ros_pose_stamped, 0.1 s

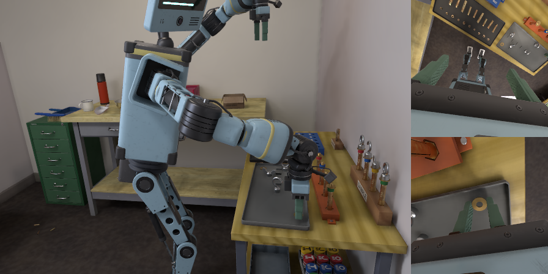R 412 -547 28, 0 0 -100, -35 -94 0, 27. L 454 26 536, 1 0 -100, 0 -100 0, 110. Base. Camera 71 -1334 558, 8 95 -31, 99 -10 -6
right_pose: {position: {x: 0.4118, y: -0.5470, z: 0.0282}, orientation: {x: 0.985, y: -0.175, z: 0.002, w: 0.000}}
right_gripper: {position: 0.0270}
left_pose: {position: {x: 0.4535, y: 0.0260, z: 0.5361}, orientation: {x: -1.000, y: 0.000, z: -0.004, w: 0.001}}
left_gripper: {position: 0.1100}
base: {forward: 0.0000, left: 0.0000, turn_left: 0.000}

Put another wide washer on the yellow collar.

right_pose: {position: {x: 0.4339, y: -0.5314, z: 0.0612}, orientation: {x: 0.984, y: -0.176, z: 0.001, w: 0.000}}
right_gripper: {position: 0.0232}
left_pose: {position: {x: 0.4533, y: 0.0263, z: 0.5363}, orientation: {x: -1.000, y: 0.000, z: -0.004, w: 0.001}}
base: {forward: -0.0001, left: 0.0001, turn_left: 0.000}
